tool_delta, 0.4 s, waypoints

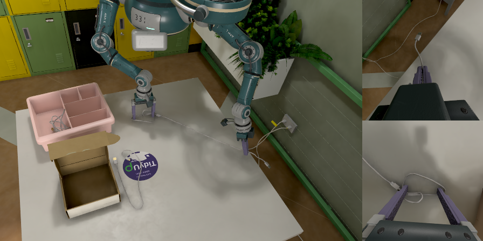R -80 999 958, 0 100 0, -95 0 -30, 79. L 384 973 760, 32 94 -14, -39 -1 -92, 3. Camera 1762, 7 72 69, 99 -10 0

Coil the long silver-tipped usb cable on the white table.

R502496500500500399501 L462509487500493502497
